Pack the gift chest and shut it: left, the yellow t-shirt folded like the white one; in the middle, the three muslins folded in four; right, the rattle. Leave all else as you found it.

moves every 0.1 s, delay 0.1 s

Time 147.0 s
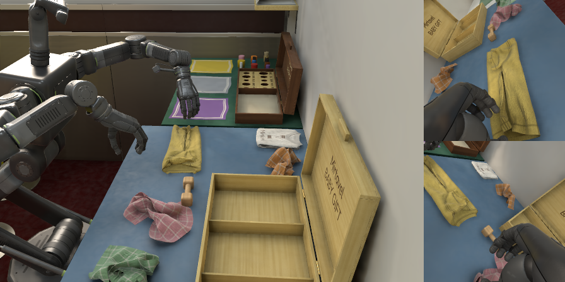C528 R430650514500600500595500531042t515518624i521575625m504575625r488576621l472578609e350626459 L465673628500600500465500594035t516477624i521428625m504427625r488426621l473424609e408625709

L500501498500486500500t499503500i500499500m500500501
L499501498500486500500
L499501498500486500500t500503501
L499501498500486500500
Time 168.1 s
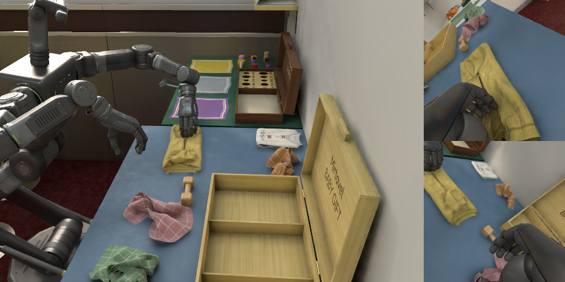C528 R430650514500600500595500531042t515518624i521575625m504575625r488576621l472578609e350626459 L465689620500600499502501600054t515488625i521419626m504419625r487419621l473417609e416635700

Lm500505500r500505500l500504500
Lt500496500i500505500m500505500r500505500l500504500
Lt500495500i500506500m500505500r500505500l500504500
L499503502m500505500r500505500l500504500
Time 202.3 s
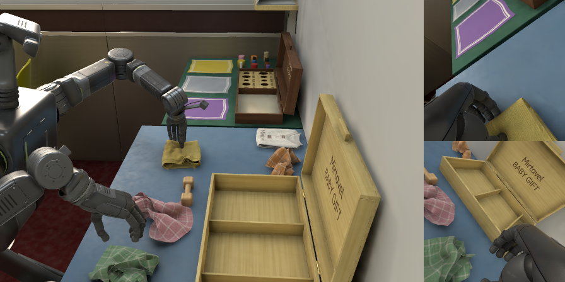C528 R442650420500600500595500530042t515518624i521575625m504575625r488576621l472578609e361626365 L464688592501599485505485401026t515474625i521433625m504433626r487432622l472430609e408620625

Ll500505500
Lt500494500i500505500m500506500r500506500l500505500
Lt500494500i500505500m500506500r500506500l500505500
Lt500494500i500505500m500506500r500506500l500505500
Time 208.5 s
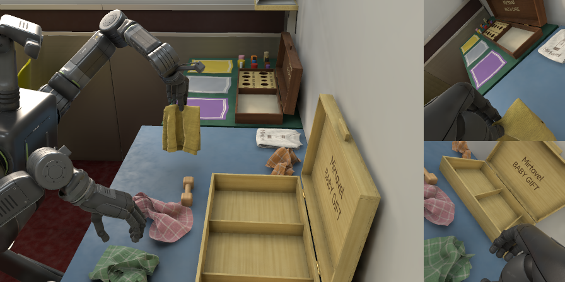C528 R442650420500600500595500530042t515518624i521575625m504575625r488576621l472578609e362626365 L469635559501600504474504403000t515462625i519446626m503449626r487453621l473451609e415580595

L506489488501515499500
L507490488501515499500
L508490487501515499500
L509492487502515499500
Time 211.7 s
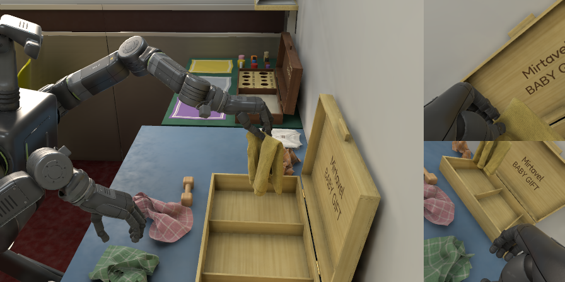C528 R442650420500600500595500530042t515518624i521575625m504575625r488576621l472578609e361626365 L530630494550587499413550502000t519460624i519444627m503451625r487453621l473451609e436594560

L519505489499504495500
L514503493499503496500
L509502496500502497500
L504500498500501498500
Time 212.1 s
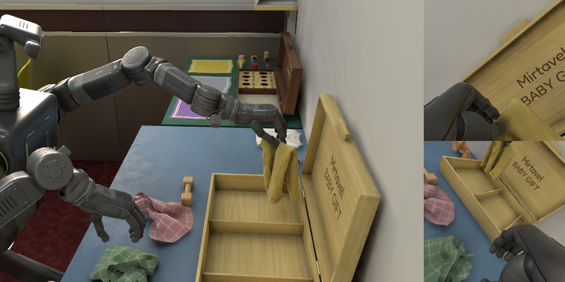C528 R442650420500600500595500530042t515518624i521575625m504575625r488576621l472578609e361626365 L538632489555583495417555507000t519460624i519444627m503451625r487453621l473451609e439601554

hold
hold
hold
hold
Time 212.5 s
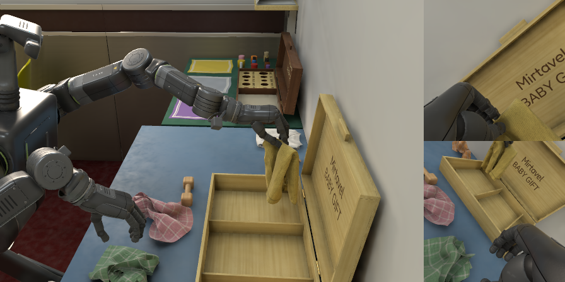C528 R442650420500600500595500530042t515518624i521575625m504575625r488576621l472578609e361626365 L539632489556583495418556507000t519460624i519444627m503451625r487453621l473451609e439601553

hold
L499498503
hold
hold
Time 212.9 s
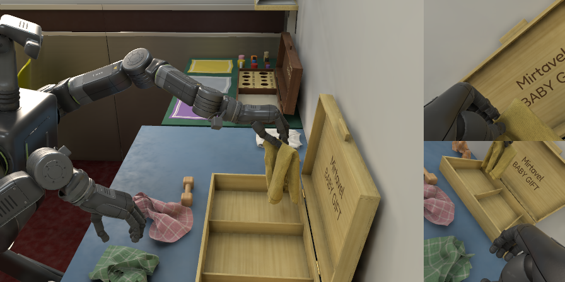C528 R442650420500600500595500530042t515518624i521575625m504575625r488576621l472578609e361626365 L539632489556583495418556507000t519460624i519444627m503451625r487453621l473451609e439601554

L498499501
hold
hold
hold
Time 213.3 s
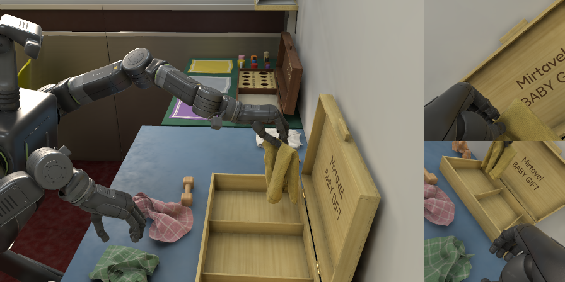C528 R442650420500600500595500530042t515518624i521575625m504575625r488576621l472578609e361626365 L539632489556583495418556507000t519460624i519444627m503451625r487453621l473451609e439601554

hold
hold
hold
hold
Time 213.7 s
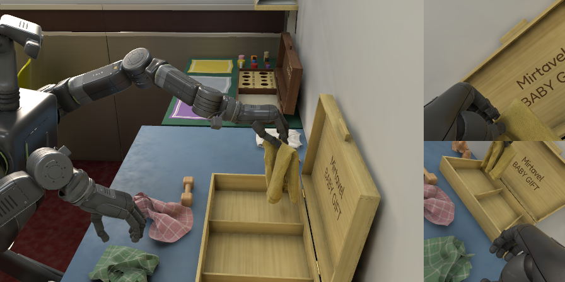C528 R442650420500600500595500530042t515518624i521575625m504575625r488576621l472578609e361626365 L539632489556583495418556507000t519460624i519444627m503451625r487453621l473451609e439601554

hold
hold
hold
hold
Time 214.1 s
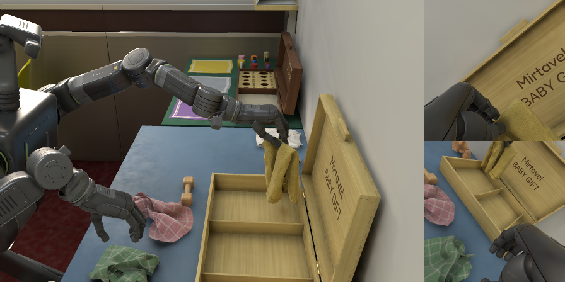C528 R442650420500600500595500530042t515518624i521575625m504575625r488576621l472578609e361626365 L539632489556583495418556507000t519460624i519444627m503451625r487453621l473451609e439601554

hold
hold
hold
L499501501e498499499
L499505501500501500500e500500498
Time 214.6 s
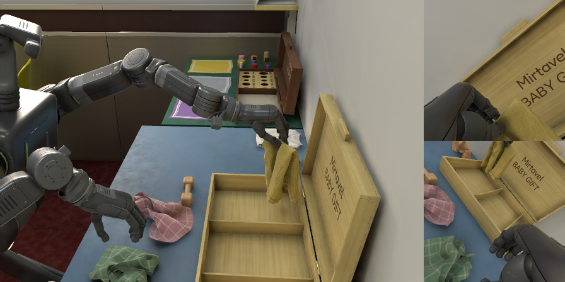C528 R442650420500600500595500530042t515518624i521575625m504575625r488576621l472578609e361626365 L539632489556583495418556507000t519460624i519444627m503451625r487453621l473451609e439601554

L500509500
L502512501500502500500
L505513501
L507513501499502500500
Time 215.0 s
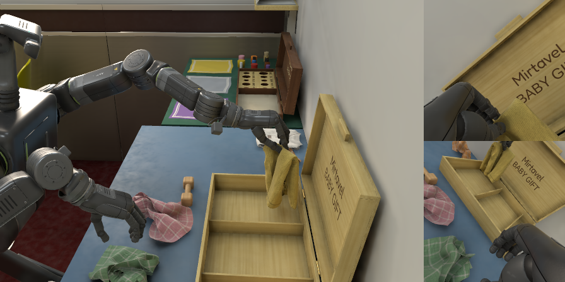C528 R442650420500600500595500530042t515518624i521575625m504575625r488576621l472578609e361626365 L540637489556583494418556509000t519460624i519444627m503451625r487453621l473451609e440602554

L508512499499502500500
L511510500500502499500
L512507500500502499500
L513505500
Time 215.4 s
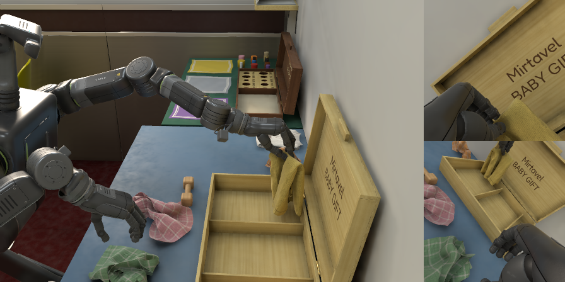C528 R442650420500600500595500530042t515518624i521575625m504575625r488576621l472578609e361626365 L544642489556583492418556511000t519460624i519444627m503451625r487453621l473451609e441607552

L510502500500501500500
L506501501500501500500
L503499501
L500499501
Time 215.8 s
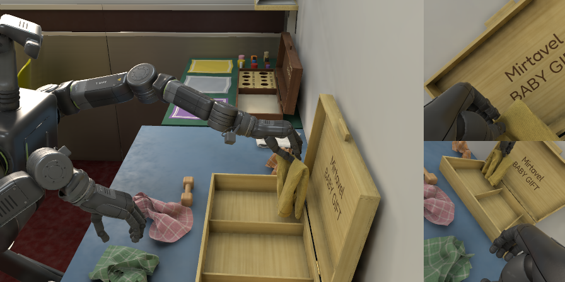C528 R442650420500600500595500530042t515518624i521575625m504575625r488576621l472578609e361626365 L548644488556583491418556512000t519460624i519444627m503451625r487453621l473451609e442612548

hold
hold
hold
hold
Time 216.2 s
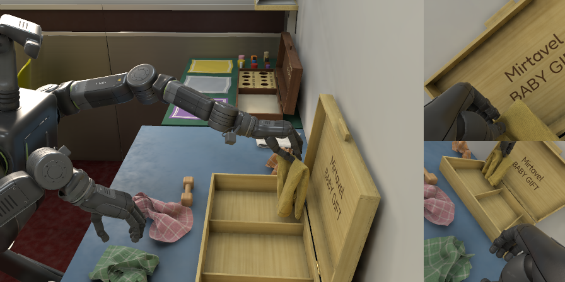C528 R442650420500600500595500530042t515518624i521575625m504575625r488576621l472578609e361626365 L548644488556583491418556512000t519460624i519444627m503451625r487453621l473451609e442612548

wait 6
L498500501
L496502501
L494505502
L492507502
L490507502e500497506
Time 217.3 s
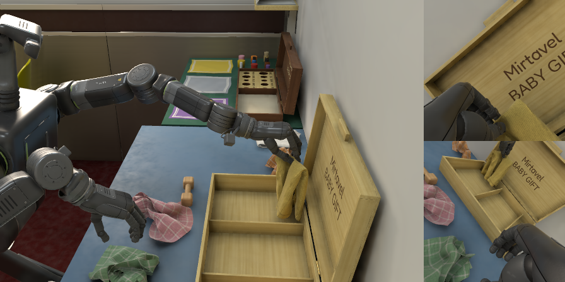C528 R442650420500600500595500530042t515518624i521575625m504575625r488576621l472578609e361626365 L547646488556583491418556512000t519460624i519444627m503451625r487453621l473451609e442612550

L488507503e500495507
L486505503
L484505503500499500500
L484504503
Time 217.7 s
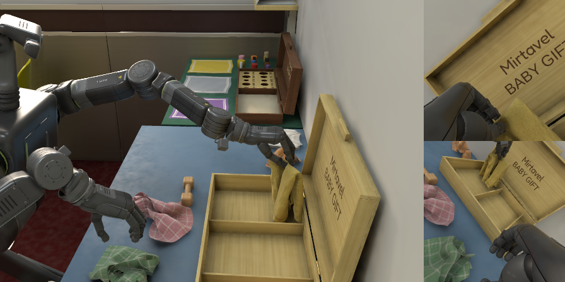C528 R442650420500600500595500530042t515518624i521575625m504575625r488576621l472578609e361626365 L543649489556582491418557512000t519460624i519444627m503451625r487453621l473451609e442610553

L484505502
L486505502
L486506502500500501500
L487506502
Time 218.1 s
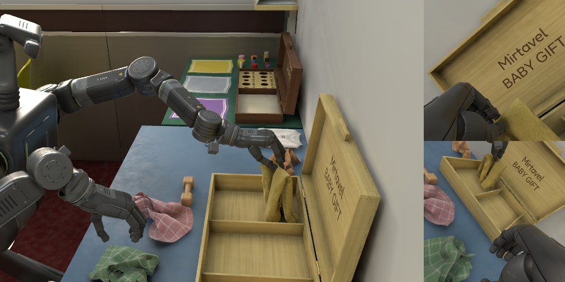C528 R442650420500600500595500530042t515518624i521575625m504575625r488576621l472578609e361626365 L536652489556582492418557511000t519460624i519444627m503451625r487453621l473451609e442609558

L487507502500499501500e501506508
L487508502500499502500e501507508
L488509503501500503500
L489507502501500502500
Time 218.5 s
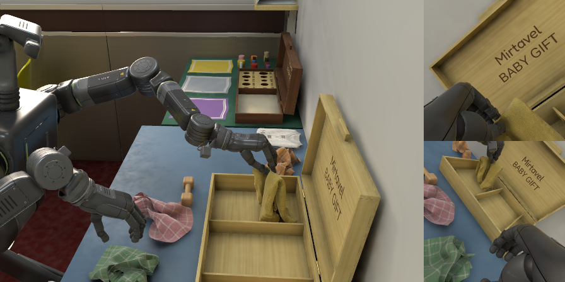C528 R442650420500600500595500530042t515518624i521575625m504575625r488576621l472578609e361626365 L532655490555583493417555510000t519460624i519444627m503451625r487453621l473451609e442610561

L490507501500500502500
L493505501
L495503502500500501500
hold
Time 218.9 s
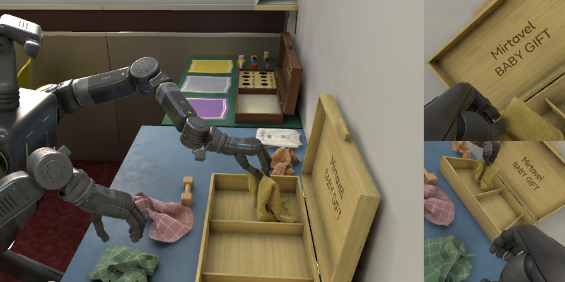C528 R442650420500600500595500530042t515518624i521575625m504575625r488576621l472578609e361626365 L528658490552585493416553511000t519460624i519444627m503451625r487453621l473451609e442611563

hold
hold
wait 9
L500489502500500497500
L501479503499501495500
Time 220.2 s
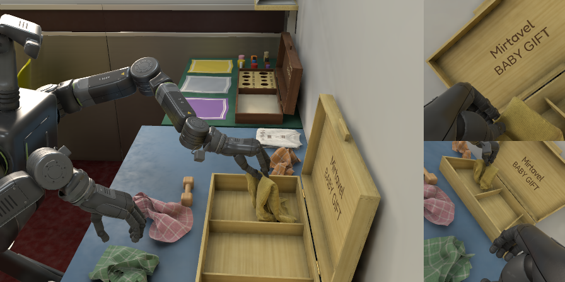C528 R442650420500600500595500530042t515518624i521575625m504575625r488576621l472578609e361626365 L527658490552585493416553511000t519460624i519444627m503451625r487453621l473451609e442611563

L501472503499501496500e496487504
L500472502
L499476501
L499483501
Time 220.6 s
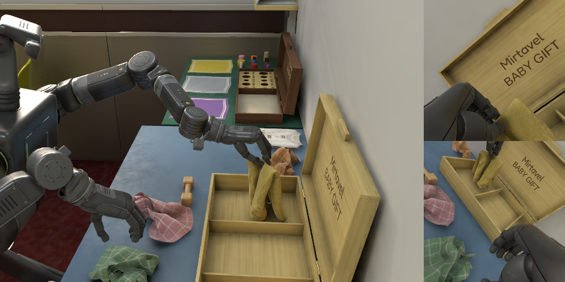C528 R442650420500600500595500530042t515518624i521575625m504575625r488576621l472578609e361626365 L528647491556583492418556511000t519460624i519444627m503451625r487453621l473451609e440606565

hold
hold
L499499501
hold
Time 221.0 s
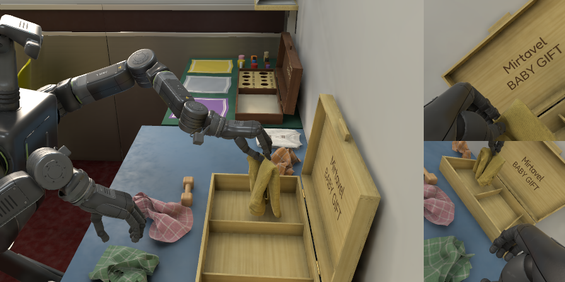C528 R442650420500600500595500530042t515518624i521575625m504575625r488576621l472578609e361626365 L528645491556583492418556511000t519460624i519444627m503451625r487453621l473451609e440605565

hold
L501499501
L513499500
L528499498
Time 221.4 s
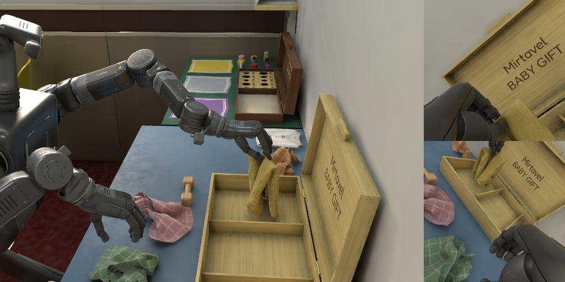C528 R442650420500600500595500530042t515518624i521575625m504575625r488576621l472578609e361626365 L530645491556583492418556511000t519460624i519444627m503451625r487453621l473451609e441606563

L540500497e505514469
L539502497
L510510500
L476521504
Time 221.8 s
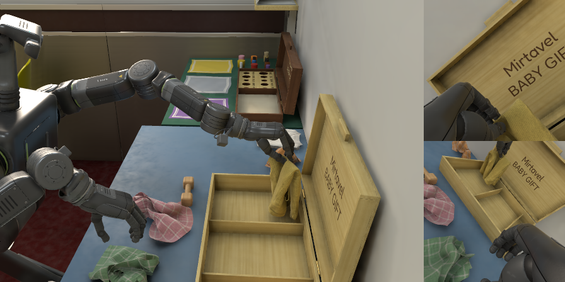C528 R442650419500600500595500530042t515518624i521575625m504575625r488576621l472578609e361626365 L543648489555583492418556511000t519460624i519444627m503451625r487453621l473451609e442611554

L457524507e499496529
L452525507
L455528505500500503500
L462529504501500506500
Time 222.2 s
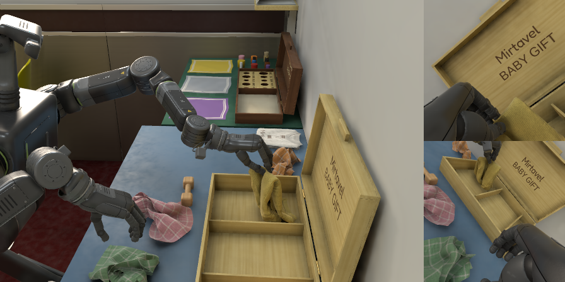C528 R442650420500600500595500530042t515518624i521575625m504575625r488576621l472578609e361626365 L525659491555583492418556511000t519460624i519444627m503451625r487453621l473451609e442611566

L474522503501500506500e500502505
L484514502501500505500
L492507502
hold
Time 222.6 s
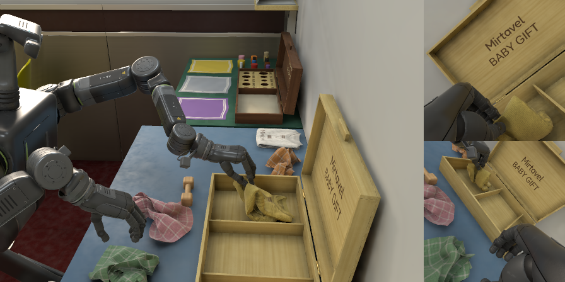C528 R442650420500600500595500530042t515518624i521575625m504575625r488576621l472578609e361626365 L517666492550586493414550512000t519460624i519444627m503451625r487453621l473451609e442612568

hold
hold
hold
L497500501500501501500
L495502501500501502500
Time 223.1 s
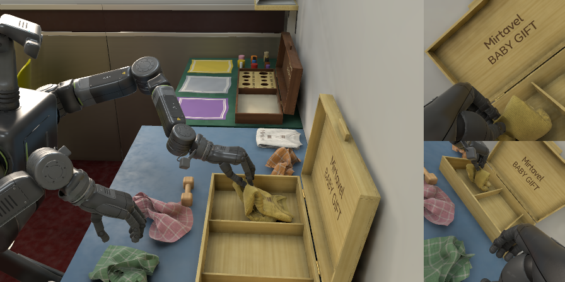C528 R442650420500600500595500530042t515518624i521575625m504575625r488576621l472578609e361626365 L517666492549587493414549512000t519460624i519444627m503451625r487453621l473451609e442612568

L493505502501502504500
L491508502501503506500
L488510503501505507500
L487512502501505508500
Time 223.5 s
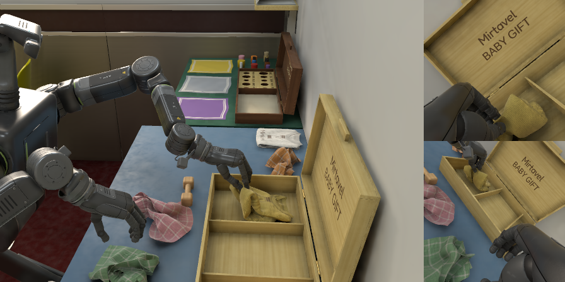C528 R442650420500600500595500530042t515518624i521575625m504575625r488576621l472578609e361626365 L514669492543590493411544516000t519460624i519444627m503451625r487453621l473451609e442612569

L488512502502505509500
L490512502502505509500e499496501
L491511502502505509500
L492511502503504509500
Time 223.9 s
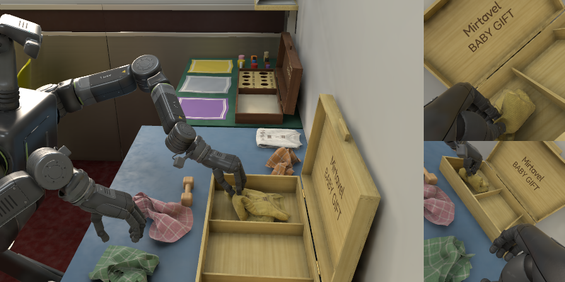C528 R442650420500600500595500530042t515518624i521575625m504575625r488576621l472578609e361626365 L508676492529595492408530524000t519460624i519444627m503451625r487453621l473451609e441611571

L492510502503504509500
L493510501503504509500
L495509501502503508500
L496507501502503506500
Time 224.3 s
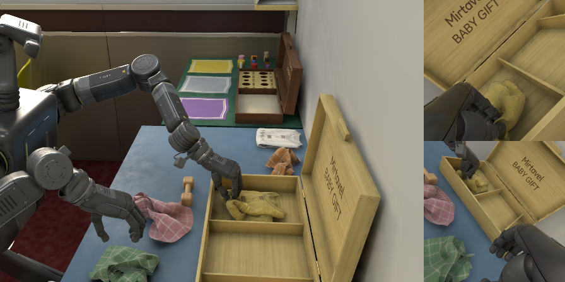C528 R442650420500600500595500530042t515518624i521575625m504575625r488576621l472578609e361626365 L506680493518598495406519530000t519460624i519444627m503451625r487453621l473451609e441611571

L497504501502502505500
L497502501
L498501501500501502500
hold
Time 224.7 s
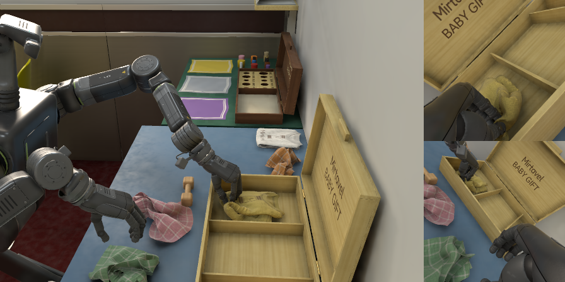C528 R442650420500600500595500530042t515518624i521575625m504575625r488576621l472578609e361626365 L504683493511599496406512533000t519460624i519444627m503451625r487453621l473451609e441611570

L500499501500500500500
hold
hold
hold
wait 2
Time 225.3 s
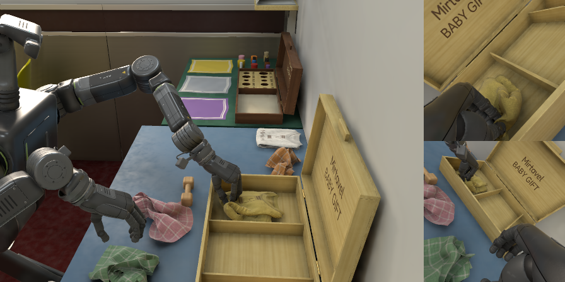C528 R442650420500600500595500530042t515518624i521575625m504575625r488576621l472578609e361626365 L504683493511599496406512533000t519460624i519444627m503451625r487453621l473451609e441612570

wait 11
L500498501500500502500t500469484i500523490m501508496
L501497501501500504500t499479490i501515494m501502498r500495501l499496500
Lt497497497i501500498m501491500r499486501l499491501
Lt495511500i500490499m500483501r500484500l499483501
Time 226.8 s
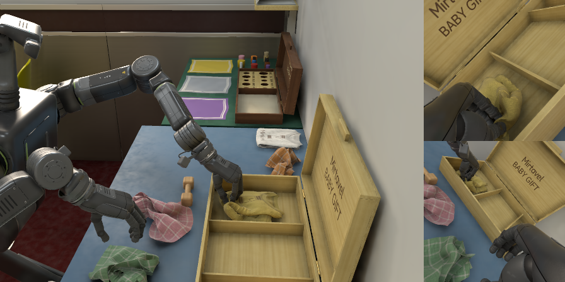C528 R442650420500600500595500530042t515518624i521575625m504575625r488576621l472578609e361626365 L505682493508600497406508533000t520460624i521443627m504448625r487447622l472447610e441611569

Lt494514501i500488500m500485501r501490500l500488500
Lt496514501i500491498r501493500l500491499
Lt499505500i500498499m501497500l501496499
Li500502500
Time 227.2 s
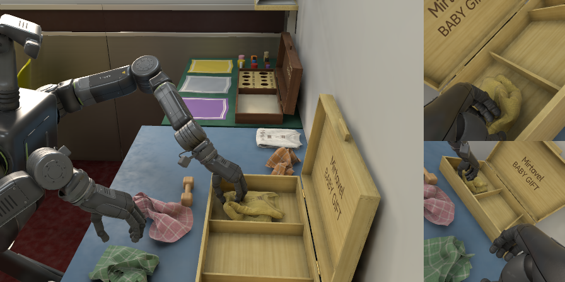C528 R442650420500600500595500530042t515518624i521575625m504575625r488576621l472578609e361626365 L505682493508600497406508533025t515474624i521433625m504434625r488435622l472433609e441611569

hold
Lt500499500i500501500l500499500
hold
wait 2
L499497501501500502500
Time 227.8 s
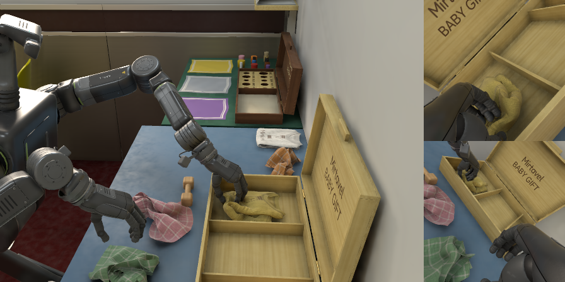C528 R442650420500600500595500530042t515518624i521575625m504575625r488576621l472578609e361626365 L505682493508600497406508533023t515472624i521434625m504434625r488434622l472432609e441611569

L499494501501499503500
L499490501501498505500e499492493
L499487501502498506500
L498484501501497504500
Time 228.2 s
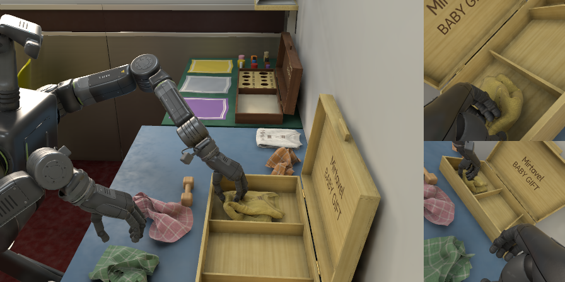C528 R442650420500600500595500530042t515518624i521575625m504575625r488576621l472578609e361626365 L504679493501600500405501531024t515472624i521434625m504434625r488434622l472432609e441609567

L497483501500496501500
L497484501500496500500
L498486501500497500500
L499489501500497500500
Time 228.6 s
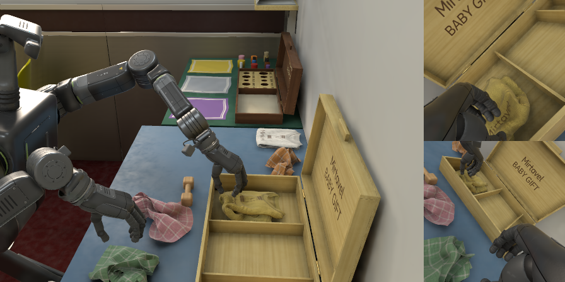C528 R442650420500600500595500530042t515518624i521575625m504575625r488576621l472578609e361626365 L504673493500600500404500526024t515472624i521434625m504434625r488434622l472432609e440606566

L499492501
L499496501500499500500
hold
hold
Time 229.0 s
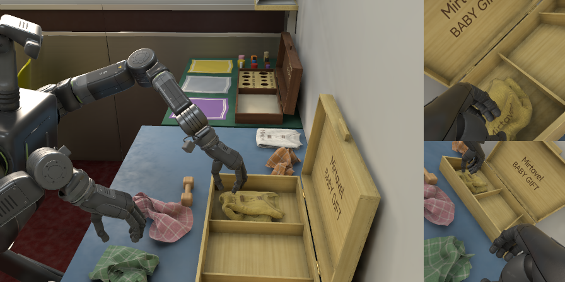C528 R442650420500600500595500530042t515518624i521575625m504575625r488576621l472578609e361626365 L504671493500600500403500524023t515472624i521434625m504434625r488434622l472432609e440605566

hold
L499499500500502500500t500498500i500503500m500503500r500503500l500503500
L499499500500504500500t500496500i500505500m500505500r500506500l500505500
L500499500500507500500i500505500m500505500l500505500
L500499499500510500500t500497500i500505500m500505500r500504500l500505500
L500499498500513500500t500497500
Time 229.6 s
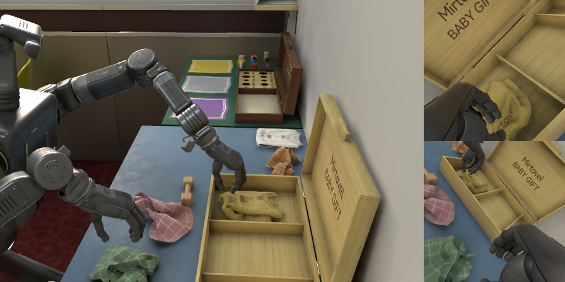C528 R442650420500600500595500530042t515518624i521575625m504575625r488576621l472578609e361626365 L504671493500600500404500529016t515469624i521439625m504438625r488439622l472436609e440606567

L500499498500515500500
L501499499499516500500t500497501e501507506
L501500499499517500500t500495499i500504499m500502499
L500500498500517499500t500499500i500501500m500501500
